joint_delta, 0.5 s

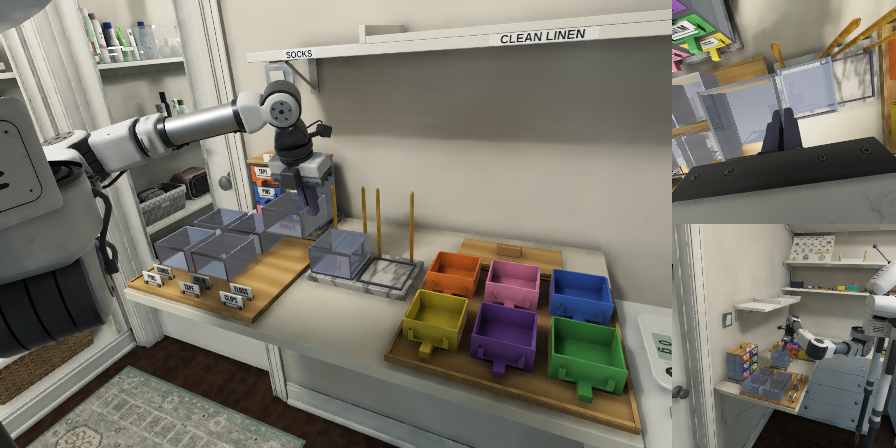R joints -58 95 77 117 93 91 120, 720 -11 153, 26 0 -96, -1 -100 0, 3. Torso joints 655. Base. Camera 89 -408 456, 80 43 -42, 45 -89 -8

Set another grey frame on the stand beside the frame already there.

R667548494476472524354497 T499 B500500500
